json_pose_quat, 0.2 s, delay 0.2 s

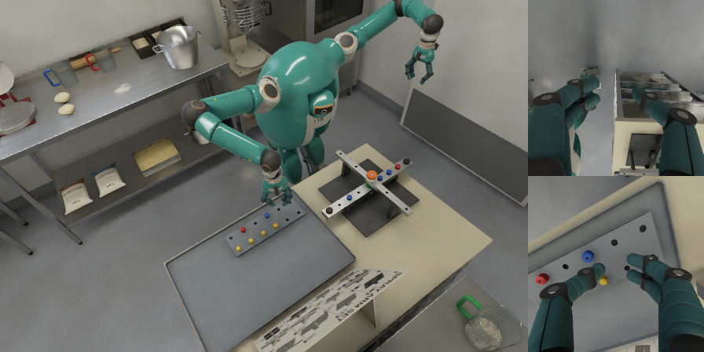R 321 -450 90, 1 3 -100, 52 86 4, 27, tips 0 -22 145, 12 22 147, -12 21 146. L 340 369 221, 1 0 -100, 99 -14 1, 40, tips 0 29 146, 12 -29 146, -12 -28 146. Base. Camera 892 -880 1099, -53 36 -76, 65 75 -10
{"right": {"position": [0.321, -0.450, 0.090], "rotation": [0.003, 0.269, 0.963, 0.018], "gripper": 0.027, "thumb": [0.000, -0.022, 0.145], "index": [0.012, 0.022, 0.147], "middle": [-0.012, 0.021, 0.146]}, "left": {"position": [0.340, 0.369, 0.221], "rotation": [0.004, 0.755, 0.655, 0.002], "gripper": 0.040, "thumb": [0.000, 0.029, 0.146], "index": [0.012, -0.029, 0.146], "middle": [-0.012, -0.028, 0.146]}, "base": [0.000, 0.000, 0.000]}

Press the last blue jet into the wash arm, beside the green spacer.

{"right": {"position": [0.297, -0.497, 0.068], "rotation": [0.000, 0.198, 0.980, 0.015], "index": [0.012, 0.021, 0.147]}, "left": {"position": [0.341, 0.369, 0.221], "rotation": [0.003, 0.755, 0.655, 0.002], "index": [0.012, -0.029, 0.147], "middle": [-0.012, -0.029, 0.147]}}
